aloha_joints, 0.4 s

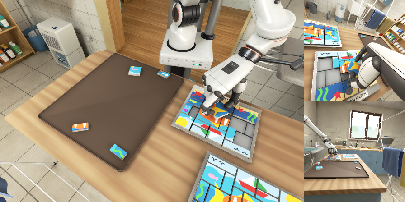R joints -33 10 116 -65 65 103, 571 173 46, 14 8 -99, 56 -83 1, 28, tips 23 33 155, 24 100 157, 9 64 89, -14 61 80, -31 60 72. Torso joints 414. Base. Camera 951 10 526, -61 -13 -78, -20 98 0
[-0.578, 0.174, 2.017, -1.138, 1.131, 1.799, 0.21, 0.023, 0.033, 0.155, 0.024, 0.100, 0.157, 0.009, 0.064, 0.089, -0.014, 0.061, 0.080, -0.031, 0.060, 0.072, 0.414, 0.000, 0.000, 0.000]

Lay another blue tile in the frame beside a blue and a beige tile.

[-0.560, 0.150, 2.056, -1.050, 0.719, 1.545, 0.10, 0.024, 0.046, 0.151, 0.026, 0.088, 0.152, 0.009, 0.064, 0.089, -0.015, 0.060, 0.080, -0.031, 0.060, 0.072, 0.414, 0.000, 0.000, 0.000]
